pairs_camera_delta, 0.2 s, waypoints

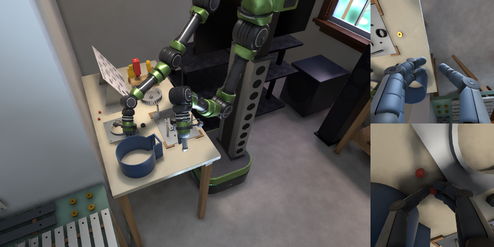R -305 96 1381, -1 71 71, 10 -70 71, 6, tips 0 -13 145, 12 10 146, -12 10 146. L -9 95 1085, -1 70 71, 16 70 -69, 25, tips 0 22 146, 12 -20 147, -12 -20 147. Base. Camera 1867, 1 -70 -71

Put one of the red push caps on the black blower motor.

R: position x=+2 y=-7 z=-4 rotation rx=+0.5 ry=+0.1 rz=-0.2 grip=-6 thumb thumb_x=+0 thumb_y=+9 thumb_z=-3 index index_x=+0 index_y=-5 index_z=-2 middle middle_x=+0 middle_y=-6 middle_z=-2 | L: position x=+0 y=+0 z=+0 grip=+1 thumb thumb_x=+0 thumb_y=+1 thumb_z=+0 index index_x=+0 index_y=+0 index_z=+0 middle middle_x=+0 middle_y=-1 middle_z=+0 | base forward=+0 left=+0 turn_left=+0.0
